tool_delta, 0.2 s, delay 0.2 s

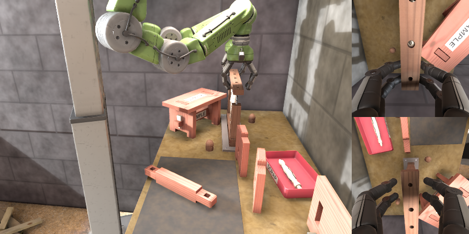R 228 280 964, 1 100 1, -99 1 14, 55, tips 18 -35 147, 18 36 147, -18 35 147, -18 -36 147. L 262 290 1213, -1 100 0, -99 -1 14, 31, tips 19 23 146, 18 -23 146, -18 -23 146, -18 23 146. Base. Camera 534, -1 39 92, 100 2 0

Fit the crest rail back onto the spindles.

R500501506499501500499t500500499i500500500m500500500r500500500 L501501499500501500486t500463480i500552463m499553461r499448462 B500500500
